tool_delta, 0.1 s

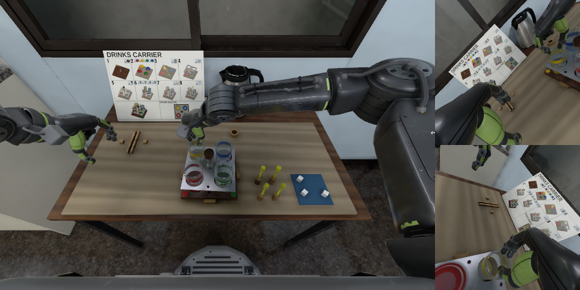R -71 432 365, 0 100 0, -71 0 71, 21, tips 16 28 124, 25 64 126, 7 65 125, -10 43 56, -22 42 51. L -314 372 284, 0 100 0, -26 0 -97, 64, tips 15 -7 125, 23 -86 126, 6 -87 126, -10 -40 66, -22 -39 59. Base. Head 0 52. Camera 586, 0 78 62, 100 0 0

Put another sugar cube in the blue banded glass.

R500500499500500500501t499500500i499501500m500500500r500498505l501498504 L500500500500500500501t500500500i500500500m500500500r500500500l500500499 B500500500
